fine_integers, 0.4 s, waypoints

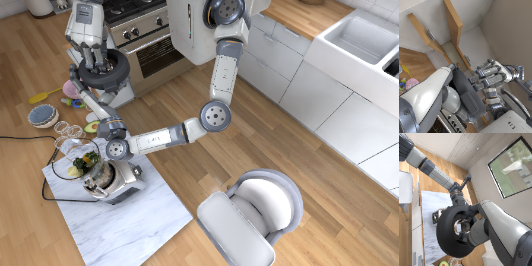R 393 39 1458, 10 -9 -99, 67 74 1, 28, tips 10 24 124, 24 66 125, 6 69 125, -10 43 56, -22 41 51. L 397 47 1436, -78 -55 30, -61 78 -15, 96, tips 9 10 121, 21 -130 107, 3 -120 117, -16 -106 116, -31 -125 83. Camera 478 535 1825, -34 -38 -86, -77 64 1
39256,3929,145758,10898,28093,-653,2848,1028,2409,12412,2397,6637,12470,629,6877,12532,-987,4266,5609,-2179,4129,5072,39704,4713,143627,2914,-12626,6649,9600,938,986,12150,2071,-13006,10653,251,-12012,11659,-1596,-10615,11649,-3097,-12496,8324

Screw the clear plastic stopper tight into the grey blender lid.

39235,3881,144907,14471,26514,-979,1256,2256,5846,11177,2134,5257,12036,538,5283,11925,-997,4288,5597,-2144,4131,5068,39730,4661,143988,2897,-12602,6688,9600,1135,-1132,12591,2122,-12927,10717,301,-10902,11974,-1391,-9433,11821,-3058,-12469,8350
